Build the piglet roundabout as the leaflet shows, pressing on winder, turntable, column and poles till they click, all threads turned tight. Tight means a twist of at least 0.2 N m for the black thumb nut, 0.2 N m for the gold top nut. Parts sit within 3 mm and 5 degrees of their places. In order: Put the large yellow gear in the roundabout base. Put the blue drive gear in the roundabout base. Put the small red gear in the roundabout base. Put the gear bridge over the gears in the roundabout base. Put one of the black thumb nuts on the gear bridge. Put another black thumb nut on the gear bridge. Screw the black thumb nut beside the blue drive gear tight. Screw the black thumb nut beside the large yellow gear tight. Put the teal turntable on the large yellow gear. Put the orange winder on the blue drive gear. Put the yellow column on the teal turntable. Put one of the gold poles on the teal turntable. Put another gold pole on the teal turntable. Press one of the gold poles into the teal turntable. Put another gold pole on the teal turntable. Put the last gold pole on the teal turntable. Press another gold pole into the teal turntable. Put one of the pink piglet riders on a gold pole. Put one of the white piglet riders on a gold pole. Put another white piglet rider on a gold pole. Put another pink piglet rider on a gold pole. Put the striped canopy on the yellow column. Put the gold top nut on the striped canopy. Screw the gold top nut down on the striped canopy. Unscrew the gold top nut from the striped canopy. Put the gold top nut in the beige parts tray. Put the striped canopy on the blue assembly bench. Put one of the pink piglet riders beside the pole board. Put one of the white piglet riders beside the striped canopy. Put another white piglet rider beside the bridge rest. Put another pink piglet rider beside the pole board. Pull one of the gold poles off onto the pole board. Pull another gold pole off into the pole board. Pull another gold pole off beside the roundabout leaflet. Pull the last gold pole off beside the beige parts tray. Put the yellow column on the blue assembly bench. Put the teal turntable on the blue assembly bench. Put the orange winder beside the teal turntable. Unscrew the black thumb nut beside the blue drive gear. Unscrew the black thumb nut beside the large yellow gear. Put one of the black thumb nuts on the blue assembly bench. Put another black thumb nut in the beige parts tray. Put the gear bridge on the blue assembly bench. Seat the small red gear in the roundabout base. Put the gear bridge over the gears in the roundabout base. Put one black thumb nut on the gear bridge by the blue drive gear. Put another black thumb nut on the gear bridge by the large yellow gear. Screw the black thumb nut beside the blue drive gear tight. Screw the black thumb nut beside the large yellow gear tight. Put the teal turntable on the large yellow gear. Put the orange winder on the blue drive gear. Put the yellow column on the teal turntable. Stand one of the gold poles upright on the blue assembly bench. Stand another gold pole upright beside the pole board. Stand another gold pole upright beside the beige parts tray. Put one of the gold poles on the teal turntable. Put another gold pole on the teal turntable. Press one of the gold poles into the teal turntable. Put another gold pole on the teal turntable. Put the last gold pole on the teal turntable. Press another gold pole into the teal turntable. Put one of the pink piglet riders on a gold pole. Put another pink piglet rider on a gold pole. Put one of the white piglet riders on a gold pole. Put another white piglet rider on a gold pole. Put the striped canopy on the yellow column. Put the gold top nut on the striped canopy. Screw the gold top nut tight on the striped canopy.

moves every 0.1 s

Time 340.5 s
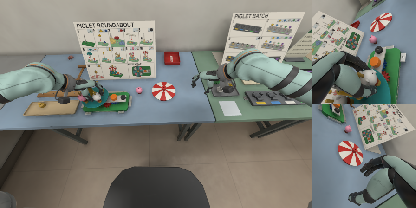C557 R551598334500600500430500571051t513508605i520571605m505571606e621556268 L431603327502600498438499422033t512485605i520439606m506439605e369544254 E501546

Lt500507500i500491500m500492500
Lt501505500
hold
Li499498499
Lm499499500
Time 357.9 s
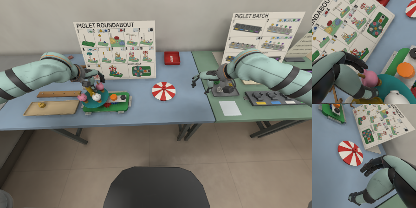C557 R551598334500600500430500571051t513508605i520571605m505571606e621556268 L430600342499600499476499403046t513490605i520432605m506431605e374552265 E501546

L501467499
L501462499
L501460499
L500460499
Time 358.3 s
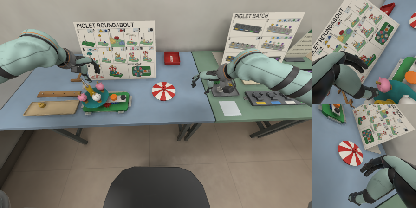C557 R551598334500600500430500571051t513508605i520571605m505571606e621556268 L430584342499600499476499403046t513490605i520432605m506431605e374544266 E501546

L497463499500499500500
L490468499500495500500
L480483498500491499500
L471503497500487499500
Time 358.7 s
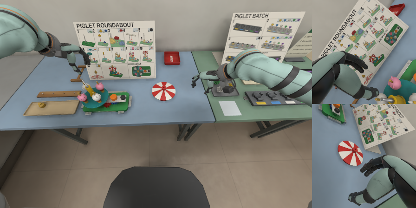C557 R550598334500600500430500571051t513508605i520571605m505571606e621556268 L424575342500600499485499401046t513490605i520432605m506431605e373538263 E501546

L470519497501484500500
L476528498501483500500
L484529499500486500500
L492526499500491500500
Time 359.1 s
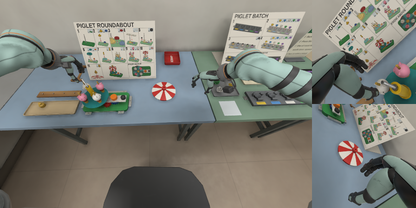C557 R551598334500600500430500571051t513508605i520571605m505571606e621556268 L415587342500600499508499400046t513490605i520432605m505431605e371540259 E501546

L497518498500495500500
L499507498
hold
hold
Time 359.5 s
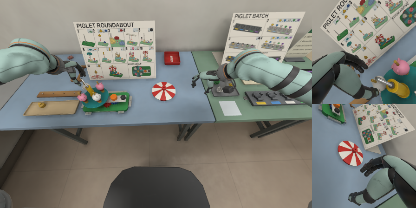C557 R551598334500600500430500571051t513508605i520571605m505571606e621556268 L414591342500600499511499401046t513490605i520432605m505431605e371541259 E501546

L500507499m500501500
L499516499501500501500
L499521499
L500521499
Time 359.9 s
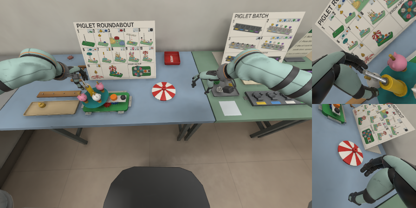C557 R551598334500600500430500571051t513508605i520571605m505571606e621556268 L414598342499600500510500401046t513490605i520432605m505432605e371544259 E501546

L500516499
L500511498
L501505498
hold
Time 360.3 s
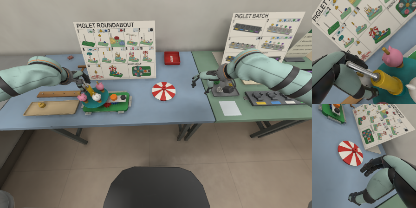C557 R551598334500600500430500571051t513508605i520571605m505571606e621556268 L414603342499600500511500401046t513490605i520432605m505432605e371547259 E501546

hold
Lt500497500i500503500m500503500
Lt500495500i500505500m500505500
Li500505500m500505500
Lt500495500i500505500m500505500
Lt500495500i500505500m500505500
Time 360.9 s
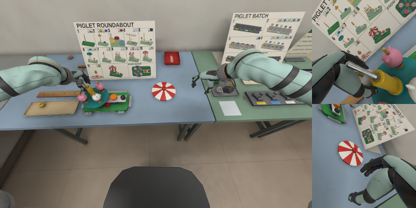C557 R551598334500600500430500571051t513508605i520571605m505571606e621556268 L414603342499600500511500401036t513485605i520437605m505437605e371547259 E501546

Lt500495500i500505500m500505500
Lt500495500i500505500m500506500
Lt500499500i500501500m500501500
Lt500495499i500501500m500502499
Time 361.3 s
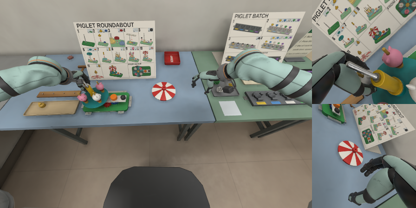C557 R551598334500600500430500571051t513508605i520571605m505571606e621556268 L414603342499600500511500401029t513483605i520441605m505441606e371547259 E501546

Lt501491498i499503499m500504498
hold
Lt501490498i499505499m500506498
Li500505499
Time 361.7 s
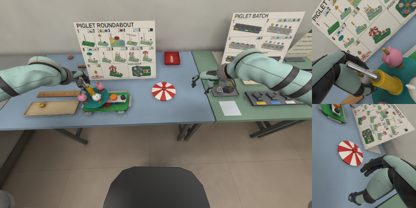C557 R551598334500600500430500571051t513508605i520571605m505571606e621556268 L414603342499600500511500401028t513481605i520440605m505441605e371547259 E501546

Lt500491498
hold
L500498499500501500500
L500498499500507500500
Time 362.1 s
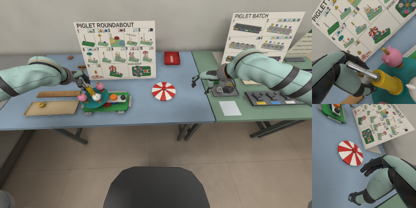C557 R551598334500600500430500571051t513508605i520571605m505571606e621556268 L414603342499600500510500400027t513481605i520441605m506441605e371547259 E501546

L500498499500511500500
L500498499501508500500
hold
hold
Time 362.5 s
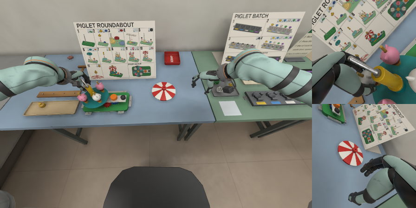C557 R551598334500600500430500571051t513508605i520571605m505571606e621556268 L414603342499600501499501400027t513481604i520441605m506441605e370546258 E501546

Lt501493499i499504499m500504499
Lt500498500i500501500m500501500
Lt500501500i500499500m500499500
Lt500501500i500498500m500499500
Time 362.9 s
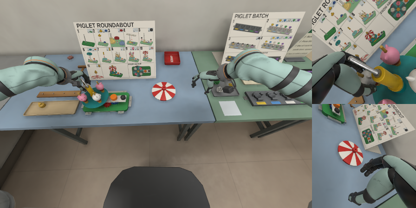C557 R551598334500600500430500571051t513508605i520571605m505571606e621556268 L414603342500600501499501400030t512483605i520440605m506440606e370546258 E501546

Lt500502500i500498500m500498500
Lt500502500i500497500m500497500
Lt500505500i500494500m500494500
Lt500506500i500493500m500492500
